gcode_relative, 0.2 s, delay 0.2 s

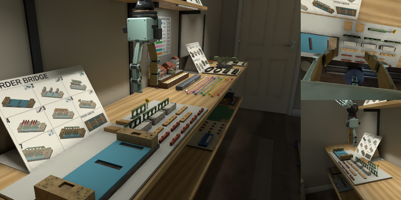R 906 198 217, -2 0 -100, -2 -100 0, 120. Camera 490 1019 430, 42 -86 -29, -90 -44 0

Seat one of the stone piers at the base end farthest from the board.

G91 G1 X1.9 Y1.9 Z-44.6
